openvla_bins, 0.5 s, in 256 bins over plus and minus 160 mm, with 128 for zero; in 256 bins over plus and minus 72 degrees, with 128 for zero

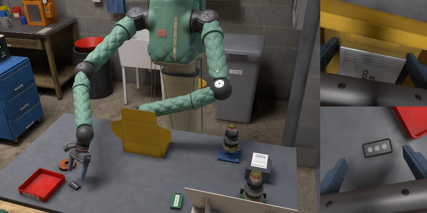R -427 338 1684, -25 95 16, -77 -30 57, 92. L -133 221 1988, 5 86 51, 32 -49 81, 110. Base. Camera 2032, -4 -86 -51

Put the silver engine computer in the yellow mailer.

128 128 128 128 128 128 213 128 113 119 128 128 128 254 128 128 128
